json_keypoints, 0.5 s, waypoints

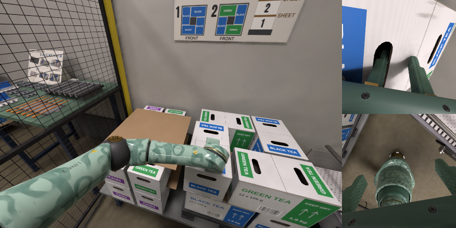R 274 -449 742, -1 1 -100, -65 -76 0, 110. L 644 -23 531, 75 -1 -66, 66 0 75, 32. Base. Head 17 33. Camera 204 26 996, 80 25 -55, 29 -96 0
{"right": {"points": [274.4, -449.5, 861.8, 315.9, -399.4, 741.8, 231.5, -498.2, 741.7]}, "left": {"points": [553.4, -21.8, 609.9, 660.9, -22.6, 550.5, 626.5, -22.9, 511.2]}, "base": [0.0, 0.0, 0.000], "head": [0.298, 0.580]}

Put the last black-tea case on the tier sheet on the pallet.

{"right": {"points": [273.0, -449.8, 862.0, 314.7, -399.7, 742.1, 230.2, -498.5, 741.9]}, "left": {"points": [570.6, -40.0, 584.8, 677.9, -39.4, 525.7, 646.3, -39.7, 488.5]}, "head": [0.297, 0.577]}
